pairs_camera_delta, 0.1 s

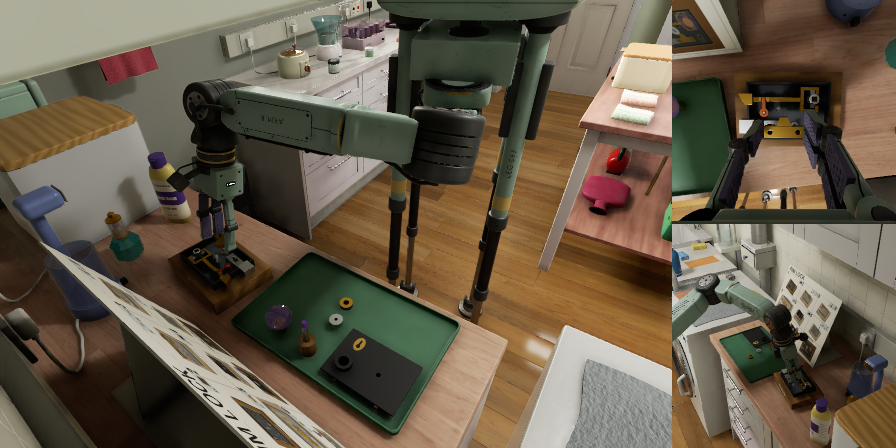R -218 20 739, -9 87 49, -71 -40 58, 50. Base. Camera 549, -6 -79 -61

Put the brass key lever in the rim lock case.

position x=+0 y=+2 z=+3 rotation rx=+0.0 ry=+0.0 rz=-0.1 grip=-5 | base forward=+0 left=+0 turn_left=+0.0
